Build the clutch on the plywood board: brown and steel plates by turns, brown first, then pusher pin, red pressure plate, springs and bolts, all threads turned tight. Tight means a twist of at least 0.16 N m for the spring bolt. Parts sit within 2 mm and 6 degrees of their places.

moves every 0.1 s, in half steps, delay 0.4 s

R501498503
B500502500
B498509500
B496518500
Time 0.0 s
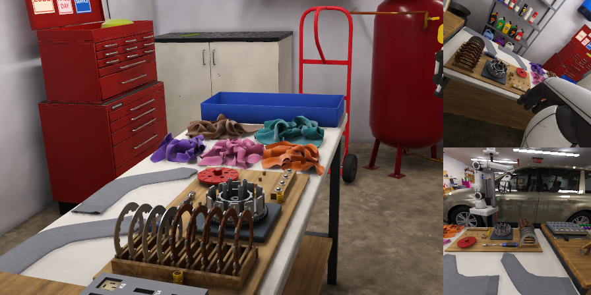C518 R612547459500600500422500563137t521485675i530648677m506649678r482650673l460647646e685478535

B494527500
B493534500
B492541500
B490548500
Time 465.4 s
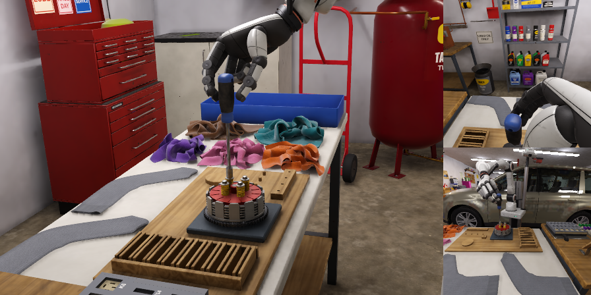C518 R500552507467577445415500552044t521534676i534600678m509599678r486557593l469555584e621481453

R505512504441500534500
R503508504456500526500
R501504503470500516500
R503500499483500507500
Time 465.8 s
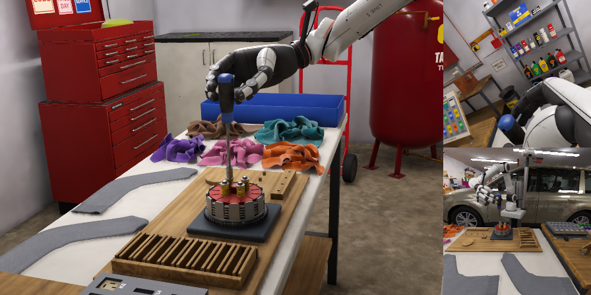C518 R501553507449528419415500553044t521534676i534600678m509599678r486557593l469555584e613487470

hold
hold
hold
hold
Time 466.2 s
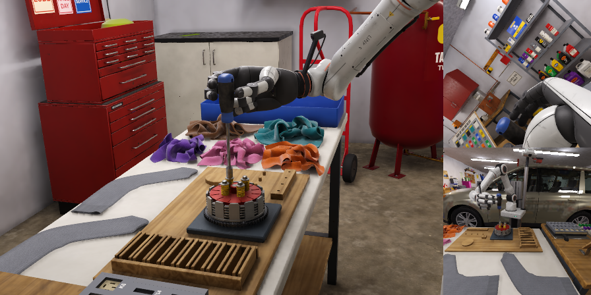C518 R501552508447502415415501553044t521534676i534600678m509599678r486557593l469555584e608492478

hold
R501498498
hold
R502498496
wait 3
Rt500504500i500495500m500495500
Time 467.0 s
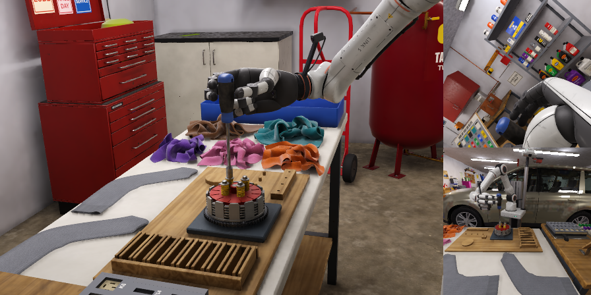C518 R500552508447501415415501553044t521534676i534600678m509599678r486557593l469555584e608492478

hold
Ri500495500m500495500
Rt500503500i500495500m500495500
Rt500503500i500495500m500495500
Rt500503500i500495500m500495500
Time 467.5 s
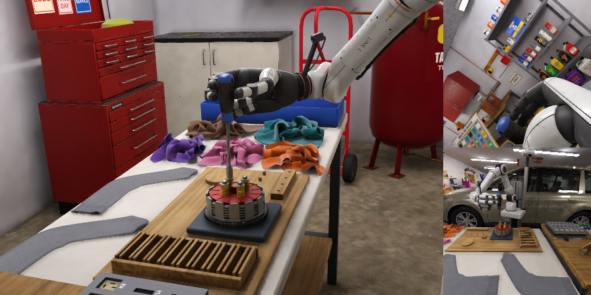C518 R500553507447501415415501553037t521537676i534596678m509595678r486557593l469555584e608492478

Rt500503500i500495500m500495500
Rt500499500i500495500m501500500
Rt500503499i499498499m500498499
Rt501516496i499494498m500493497r500500497l501501498
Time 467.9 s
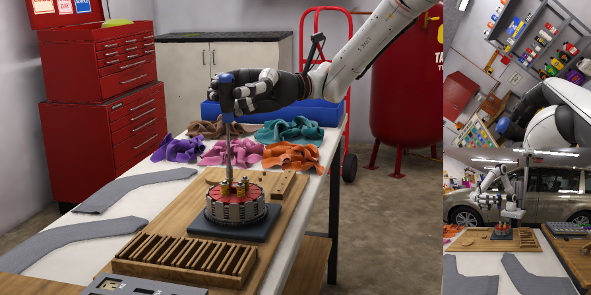C518 R500553507447501415415501553030t521540676i534590678m509590678r486557593l469555584e608492478

Rt502528492i498489496m499487495r500500496l501501496
Rt503531490i498486495m499486494r500500496
Rt503529491r500500496l501501496
Rt503529491i497485495m499485494r500500496l501501497
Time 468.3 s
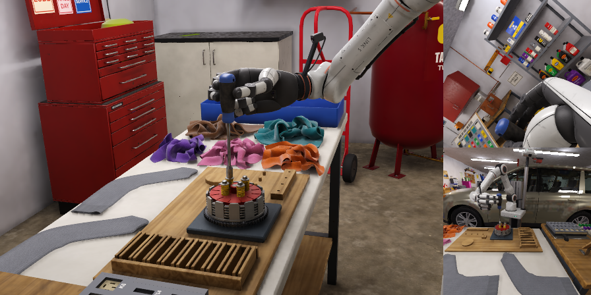C518 R500552507447501415415501553027t521539676i534587678m509588678r486557593l469555584e608492478

Rr500501496l501501497
R503496499r500501496l500501497
R503492499
R503480499i498485495r499501496l500501497
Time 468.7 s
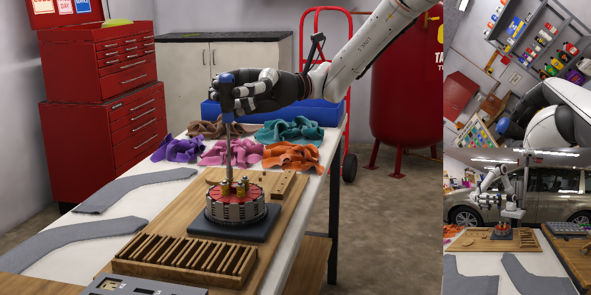C518 R500552507447501415415501553024t521542676i534587678m509587678r486557587l470557579e608492478

R501470498
R501464498r499501497l500501497
R498468499503500499500
R493482497510498498500r500502498
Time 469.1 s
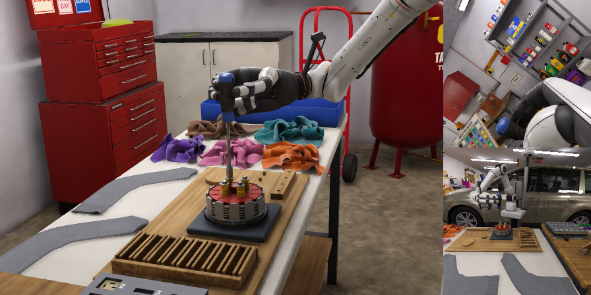C518 R501552508447501415415501553024t521542676i533587678m509587678r486558584l470558576e608492478

R482504491521496493500
R467530486536496486500
R453546482547496481500
R447556476554494475500
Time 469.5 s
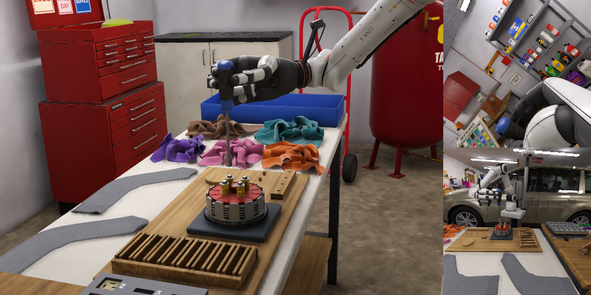C518 R500545507448504415415500552024t521542676i533587678m509587678r486559580l469559572e610489474

R443560475560494473500
R442562472561496474500
R441562471562496472500
R440564468562496472500
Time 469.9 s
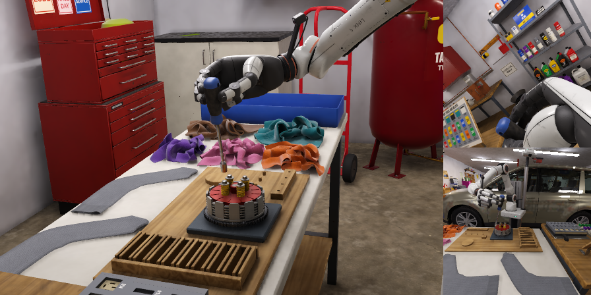C518 R490557504455539419412497547024t521542676i533587678m509587678r486560579l469559572e607489472

R442562469561496476500
R444560468558496477500
R446560469555496478500
R451564472549496482500
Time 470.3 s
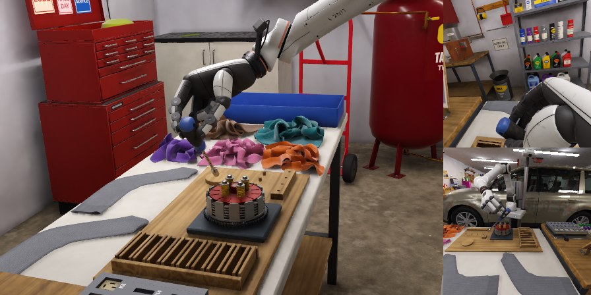C518 R479572500470574440409497541024t521542676i533587678m509587678r486560579l469559572e604489467

R457568475544496483500
R466574479537496487500
R476582486526498493500
R486576491518498495500
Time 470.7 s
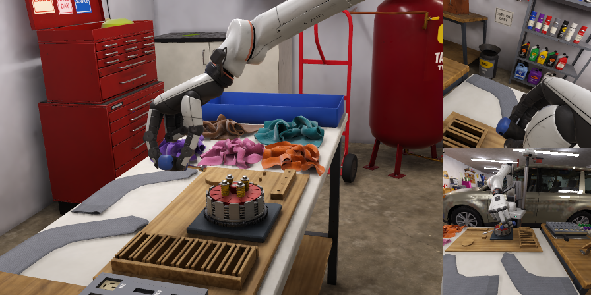C518 R466589495490597477407498535024t521542676i533587678m509587678r486560579l469559572e593492460

R497552496
R503526499
hold
R504500500
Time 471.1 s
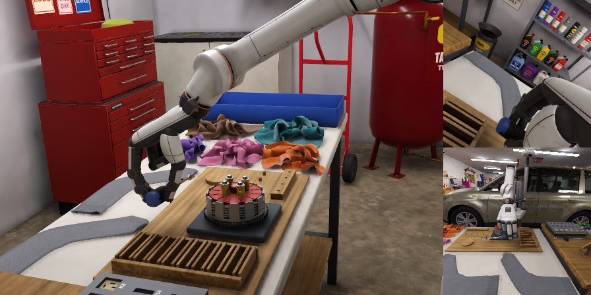C518 R460606493498600496406500533024t521542676i533587678m509587678r486560579l469559572e583498458

hold
hold
hold
hold
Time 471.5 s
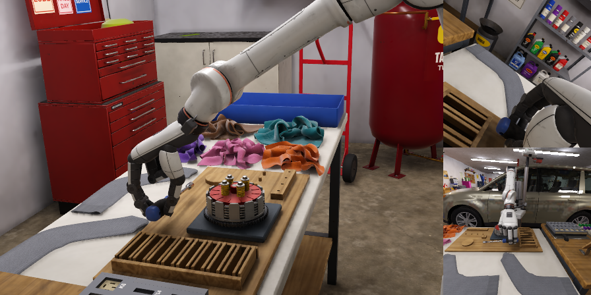C518 R460610493498600497405499533024t521542676i533587678m509587678r486560579l469559572e582499458

R504498502
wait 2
R504496502
hold
R502498501t502529491m499484493
R502502501
R502506501500502500500
R501514503
R501520503
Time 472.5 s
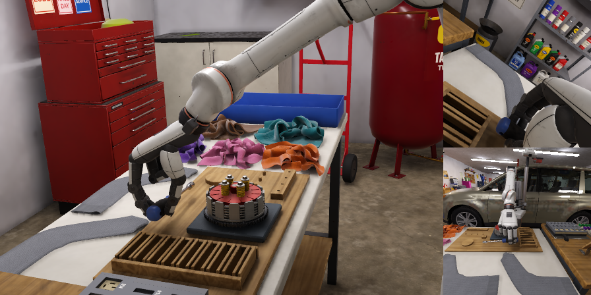C518 R461610493498600497405499533024t521542676i533587678m509587678r486560579l469559572e582498458

R501520503502502501500
R502516501
R503516499
R504514502
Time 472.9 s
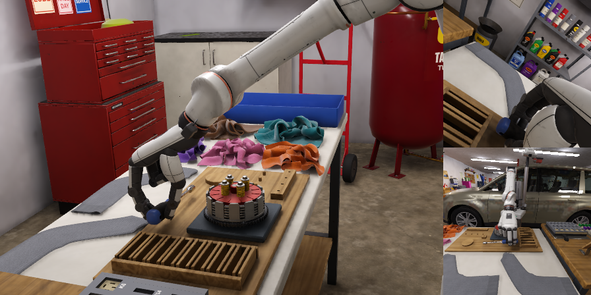C518 R460613494498600497406499534024t521542676i533587678m509587678r486560579l469559572e581499459

R504510502
R502504501
hold
hold
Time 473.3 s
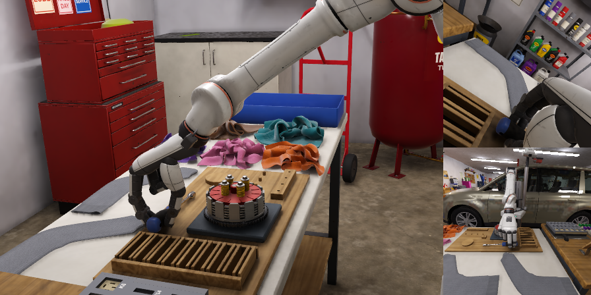C518 R460618494498600497406499534024t521542676i533587678m509587678r486560579l469559572e579501459

R503500499t501522494i499489497m500488495
Rt500508498i500496499m500496498
Rt500499500i500501500m500501500
Rt500499500i499502500
Rt500499500i499502500m500502500
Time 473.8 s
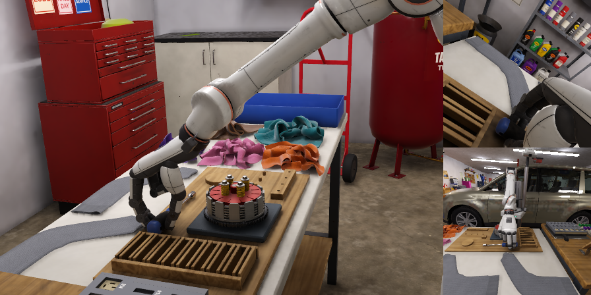C518 R460618494498600498406499534024t521542676i533587678m509587678r486560579l469559572e579501459

Rt500499500i500502500m500502500
Rt500495500i500507500m500507500r500499502l500499502
R502496501t501492500i500509500m500509500r500496504
Rt501495500i500507500r500498508l501497507
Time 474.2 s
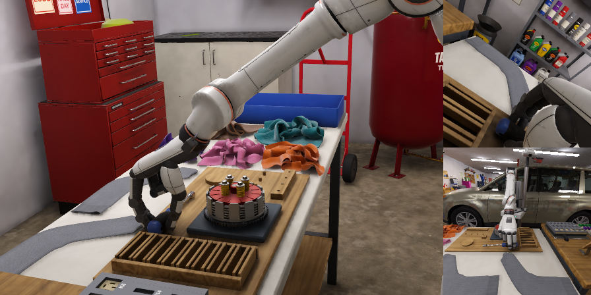C518 R460618494498600498406499534028t521539676i533588678m509589678r486560579l469559572e579501459

Rt500499500r500499506l501499504
Rt500502500r500500504l501498507
Rr500500503l501499506
Rr500500503
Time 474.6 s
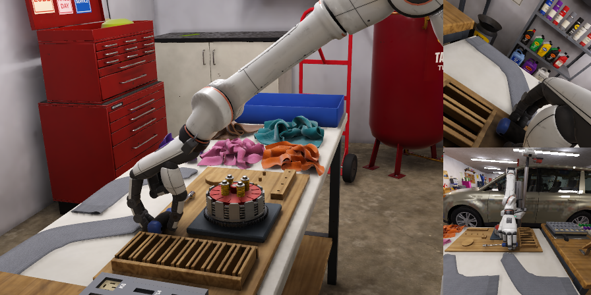C518 R460619494498600498406499534040t521535677i533595678m509595678r486559581l469559574e578501459

R502494501r500500503
R502490501r500500503l500500501
R504476502r500500503
R504462500
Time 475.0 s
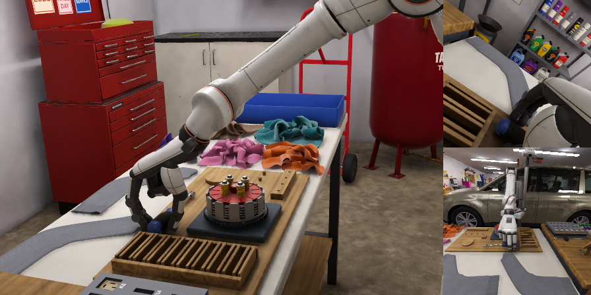C518 R460619494498600498406499534043t521534677i533598678m509599678r486557589l470556582e579501459

R503448499
R503438499
R502420501
R502410501
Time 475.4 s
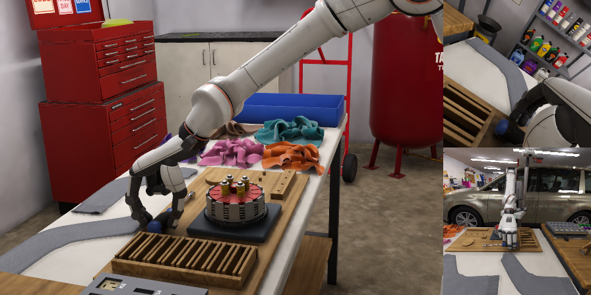C518 R460615494497600498406498534043t521534677i533598678m509599678r486557593l469556584e580500459

R502406501
R502412501
R502430501
R502454501
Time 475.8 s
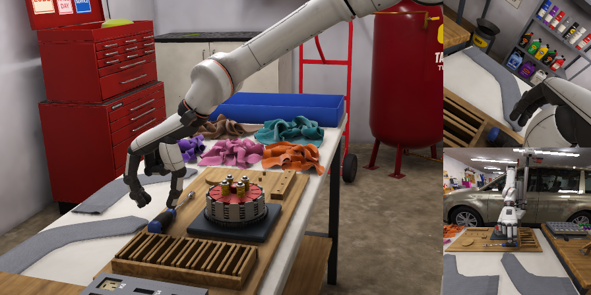C518 R460603494497600498406498534043t521534677i533598678m509599678r486557593l469556584e584497457

R503478499
hold
hold
hold
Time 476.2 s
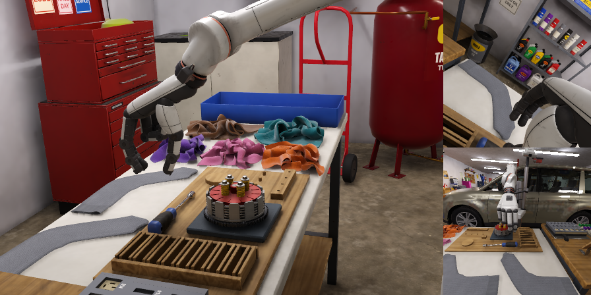C518 R460584494497600498406498534043t521534677i533598678m509599678r486557593l469556584e589493455

hold
hold
hold
hold
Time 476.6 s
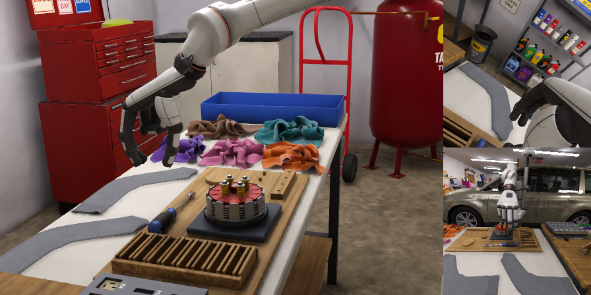C518 R460582494498600498406499534043t521534677i533598678m509599678r486557593l469556584e589493455

hold
hold
hold
hold
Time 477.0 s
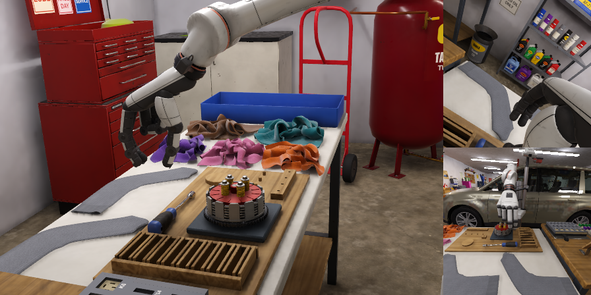C518 R460582494498600498406499534043t521534677i533598678m509599678r486557593l469556584e589493455

hold
hold
hold
hold
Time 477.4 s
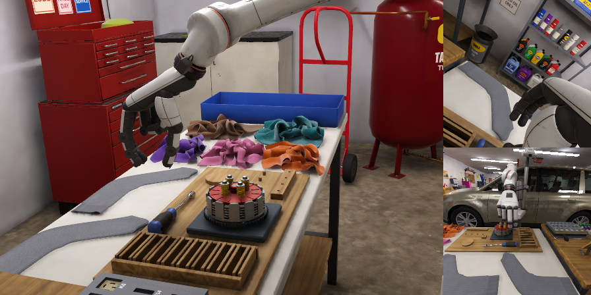C518 R460582494498600498406499534043t521534677i533598678m509599678r486557593l469556584e589493455

done
